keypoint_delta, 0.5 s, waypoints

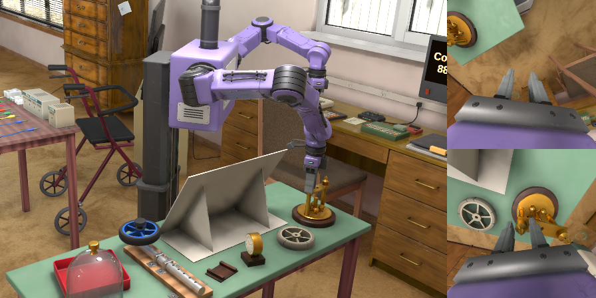R 345 751 1669, 0 100 0, 35 0 94, 32. L 385 565 2016, 1 100 1, -5 -1 100, 32. Base. Camera 884, 2 35 94, 100 -6 0

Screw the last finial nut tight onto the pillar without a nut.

R501500500512500517485500483 L500500500 B500500500
